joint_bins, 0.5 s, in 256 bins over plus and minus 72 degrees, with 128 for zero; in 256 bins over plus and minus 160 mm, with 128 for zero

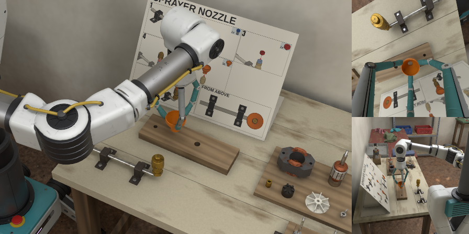R joints 95 2 -83 74 -94 97 127, 525 160 91, 0 0 -100, -56 83 0, 46, tips 0 -29 198, 25 15 199, -25 15 198. Torso joints 262. Camera 890 -743 1123, -26 64 -73, 91 42 5

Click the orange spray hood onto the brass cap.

135 146 132 140 135 134 128 45 128 128 128 128 128 128 128 128 128 128
